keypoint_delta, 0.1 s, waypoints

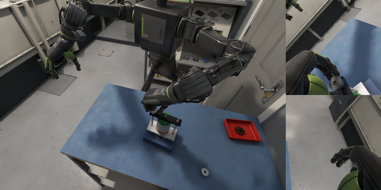R -313 369 466, 0 100 1, -85 1 -53, 75, tips 15 2 125, 24 92 126, 6 91 126, -10 40 66, -22 39 59. L 56 436 322, 0 100 -1, 87 0 -50, 22, tips 14 -29 124, 24 -66 126, 6 -66 125, -10 -43 56, -22 -41 51. Base. Camera 639, 2 74 67, 100 -2 0

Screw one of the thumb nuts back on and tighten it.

R500500499496500500503500505t500500500i500500500m500501500r500500500l500500500 L500501500479500499521500504t501490497i499507498m500506498r500500500l501501501 B500500500
